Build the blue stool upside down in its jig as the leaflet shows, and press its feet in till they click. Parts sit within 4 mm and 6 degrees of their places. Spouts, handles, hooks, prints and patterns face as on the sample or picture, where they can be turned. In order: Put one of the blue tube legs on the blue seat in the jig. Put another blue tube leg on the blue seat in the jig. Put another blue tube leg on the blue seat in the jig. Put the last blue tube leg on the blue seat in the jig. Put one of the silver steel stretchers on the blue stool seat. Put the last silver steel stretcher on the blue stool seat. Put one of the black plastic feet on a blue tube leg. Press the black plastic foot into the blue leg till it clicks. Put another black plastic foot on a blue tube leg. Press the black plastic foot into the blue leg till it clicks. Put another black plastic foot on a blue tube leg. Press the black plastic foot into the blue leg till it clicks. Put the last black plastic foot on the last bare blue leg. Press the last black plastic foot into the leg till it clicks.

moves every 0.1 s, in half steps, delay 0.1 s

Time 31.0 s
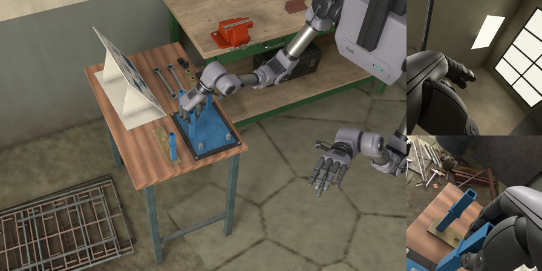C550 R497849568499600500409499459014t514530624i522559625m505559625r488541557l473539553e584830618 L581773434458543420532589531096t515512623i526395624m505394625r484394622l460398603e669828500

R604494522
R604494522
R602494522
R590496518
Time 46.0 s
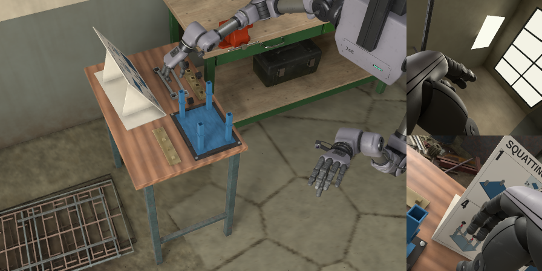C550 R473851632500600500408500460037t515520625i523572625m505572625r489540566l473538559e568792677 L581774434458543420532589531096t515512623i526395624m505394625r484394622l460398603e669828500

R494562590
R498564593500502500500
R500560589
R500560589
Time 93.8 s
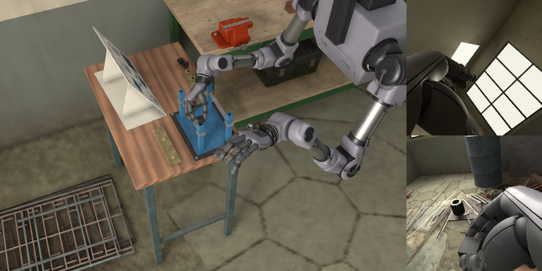C550 R500843563530569434409498458021t515529624i522565626m505564625r488543556l472540551e584821635 L519761446439543433539590522096t515512623i526395624m505394625r484394622l460398603e621816488

R502518498
R500518500500500500500
R502518500
R500512498
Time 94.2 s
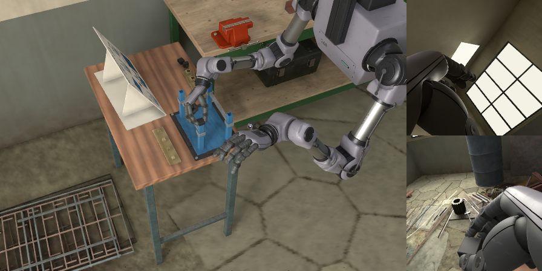C550 R501847562531569434410499457021t515529624i522565626m505564625r488543556l472540551e584821634 L519761446439543433539590522096t515512623i526395624m505394625r484394622l460398603e621816488

hold
R500504500
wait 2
Rt502517495i499490497m500492497
R502502500t499500500i500499500m500499500
Rt500499500i500501500m500501500
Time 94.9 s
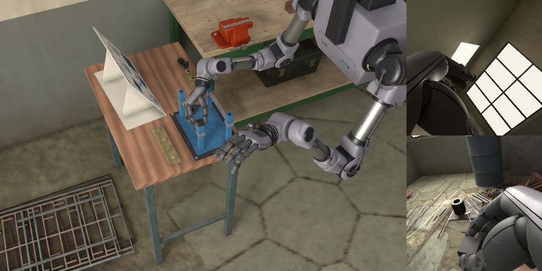C550 R500847562530568434410499457022t516528624i522565626m505564625r488543556l472540551e584822634 L519761446439543433539590522096t515512623i526395624m505394625r484394622l460398603e621816488

hold
Rt500500499i500501500m500501500
Ri500501500m500501500
Rt500496500i500505500m500505500
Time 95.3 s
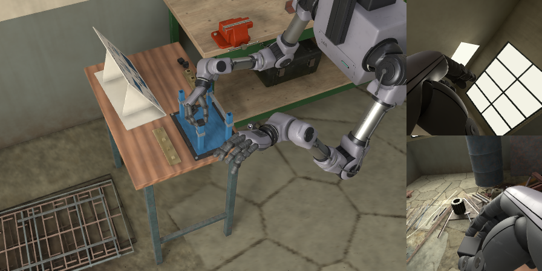C550 R501847562530569434410499457026t515526624i522567626m505566625r488543556l472540551e584822634 L519761446439543433539590522096t515512623i526395624m505394625r484394622l460398603e621816488

Rt500492500i501508499m500509499r500498504l500499504
Rt500492500i501508499m500510500r500499505l501497505
Rm500505500r500499505l501498506
R500496500t500503500i500497500m500499500r500498507l500499505
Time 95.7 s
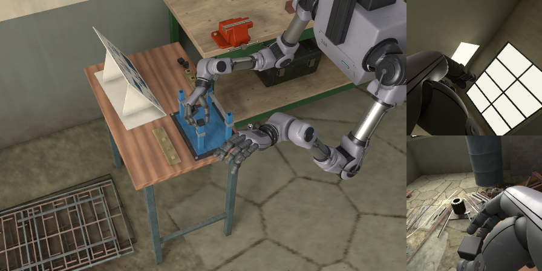C550 R501848562531569434410499457042t515518624i523575625m505576625r488542560l473538555e584822634 L519761446439543433539590522096t515512623i526395624m505394625r484394622l460398603e621816488

R500474500t500506500m500495500
R500452500i500495500r500499504l500500502
R502458498511500506500t500504500i500495500m500496500
R504482497523500511500t500503500i500495500m500496500
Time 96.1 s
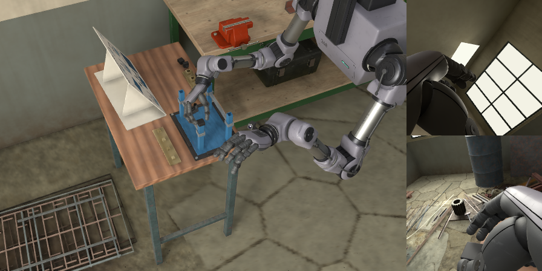C550 R501841563530569435410499457033t515523624i523571625m505572625r489540566l473538559e584821634 L519761446439543433539590522096t515512623i526395624m505394625r484394622l460398603e621816488

R507494493529502512500i500495500m500496500
R507496493531502512500t500503500i500495500m500496500
R507498495531502512500t500503500i500495500m500496500
R507498493532500514500t500503500i500495500m500496500
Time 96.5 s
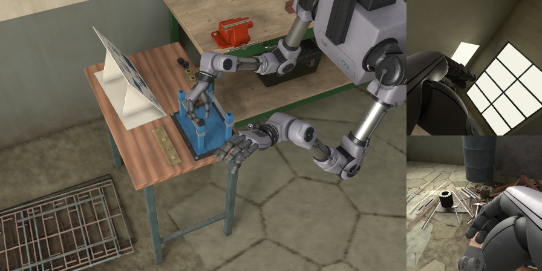C550 R502840562522584450409499458024t515527624i522564625m505567625r489540566l473537559e587824621 L519761446439543433539590522096t515512623i526395624m505394625r484394622l460398603e621816488

R507500493532500514500t500503500i500495500m500496500
R507498493531500512500t500503500i500495500m500496500
R504498497519500507500t500504500m500496500
R502500500508500503500m500496500
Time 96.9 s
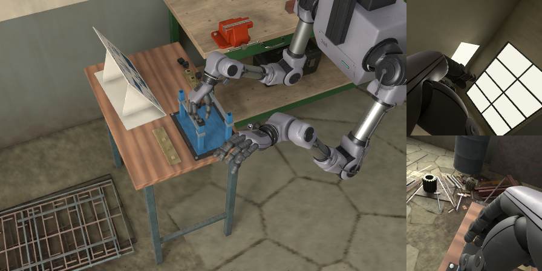C550 R503840561514594469409500459015t516530624i521558626m505561625r489540566l473537559e591824606 L519761446439543433539590522096t515512623i526395624m505394625r484394622l460398603e621816488

R500510502t499504500i500499500m500496500
R502518500t499504500m500497500
R504526501500500498500t500504500
R508532503503500496500t500502500i500498500
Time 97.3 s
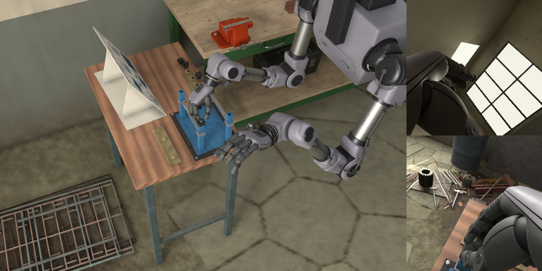C550 R503842562513595470409500459007t515535624i521557625m505556624r489540566l473537559e592824606 L519761446439543433539590522096t515512623i526395624m505394625r484394622l460398603e621816488

R513538506505500495500t501507497i500495498m500498500r500500498l500500499
R518544504t502514495i499491497m500498501r500500497l500500497
R519544507503500492500t502514495m500499502r500500497
Rt502519493i499491497m500498501r500500497l500500497
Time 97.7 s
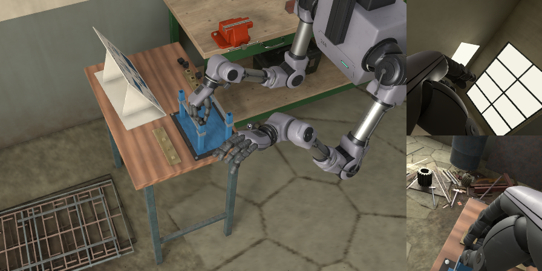C550 R502844562513595471409499459003t515534624i521554625m505550620r489540564l473538557e593824606 L518761446439543433538590522096t515512623i526395624m505394625r484394622l460398603e621816488

Rr500500497l500500498
Rt502518494i499492497m500500502r500500497l500500498
R520544505t502516495i499493498m500502502r500500497l500500498
R520546505t502514496i500494498m500503503r500501497l500501498
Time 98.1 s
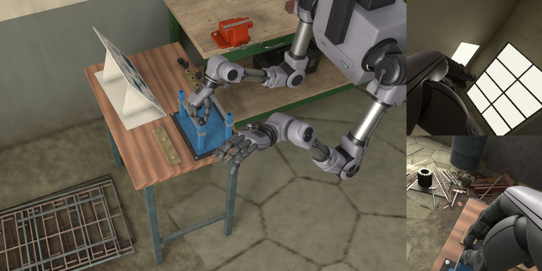C550 R502844562513595470409500459002t514534624i521554625m505548620r489540560l473538555e593824606 L518761446439543433539590522096t515512623i526395624m505394625r484394622l460398603e621816488

R522550505t502512496i500495498m500504503r500501497l500501498
R522552505t501511497i500496499l500501498
Rt501510497m500505504r500501498
Rl500501499
Rr500502499
